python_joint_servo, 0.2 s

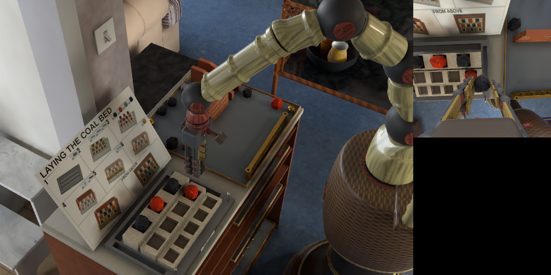R joints -16 18 28 88 0 47 30, 597 163 147, 0 -1 -100, -24 -97 1, 40. Torso joints 219. Base. Camera 297 1135 1369, 18 -65 -73, -96 -28 1
arm.servo_j([-0.280, 0.306, 0.486, 1.534, -0.007, 0.815, 0.530])
arm.gripper.move(0.040)
torso.move(0.219)
base.move(0.000, 0.000, 0.000)

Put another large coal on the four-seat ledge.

arm.servo_j([-0.359, 0.370, 0.456, 1.453, 0.003, 0.858, 0.603])
arm.gripper.move(0.031)
